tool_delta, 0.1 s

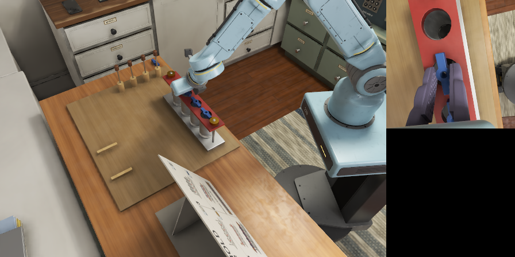R -27 707 776, -29 86 43, 85 2 53, 17. Camera 1703, -1 76 65, 100 2 0

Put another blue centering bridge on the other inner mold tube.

R498501503499500501515
